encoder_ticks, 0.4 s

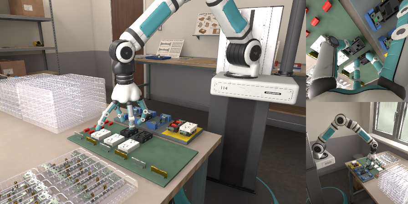R joints 36 36 97 -3 52 -113, 492 -327 807, -9 2 -100, 20 98 0, 53, tips 0 -35 147, 112 -37 129, 20 28 147, -20 28 147, -111 -36 130. Torso joints 573. Base. Camera 1071 61 1103, -85 -43 -30, -45 89 0
2460,2455,3151,2017,2641,764,53,0,-35,147,112,-37,129,20,28,147,-20,28,147,-111,-36,130,573,0,0,2048

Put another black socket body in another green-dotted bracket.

2459,2462,3151,2016,2633,745,54,0,-36,147,111,-36,130,20,27,146,-20,28,147,-112,-36,129,573,0,0,2048
